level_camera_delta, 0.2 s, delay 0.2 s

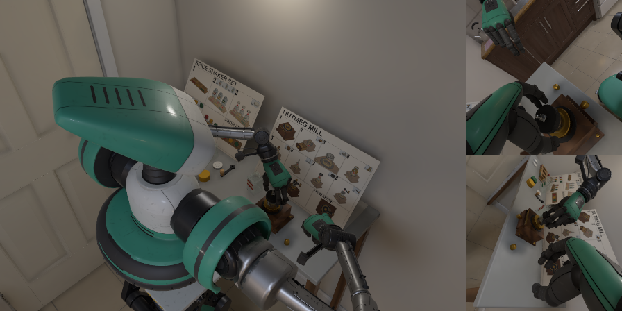R 245 1016 680, 23 95 20, -45 -8 89, 33, tips 15 23 124, 24 70 125, 6 71 125, -10 40 66, -22 39 59. L 132 1053 883, 0 100 2, -52 -2 85, 60, tips 15 -9 124, 24 -84 125, 6 -84 125, -10 -40 64, -22 -40 57. Base. Camera 2051, 0 70 72, 100 1 0

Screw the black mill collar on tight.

R500500500500500500499t500500500i500500500m500500499r500500500l501501499 L501499499499405497501t500500500i500500500m500500500r500500502l500500502 B500500500
